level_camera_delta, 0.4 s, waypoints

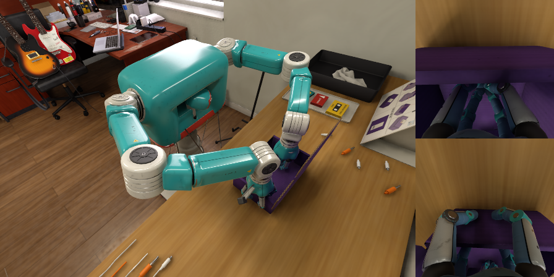R 133 638 319, 8 100 2, -1 -2 100, 33, tips 0 -24 122, 24 0 121, 0 22 121, -21 0 121. L 245 657 454, -1 100 -4, 100 1 -1, 0, tips 0 4 122, 6 0 122, 0 -4 123, -6 0 123. Base. Camera 672, -4 73 68, 100 6 0

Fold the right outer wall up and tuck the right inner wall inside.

R498504494503500498467t500516492i478500489m500478488r523500488 L499520505503500501500t500468469i461500454m500542449r543500450
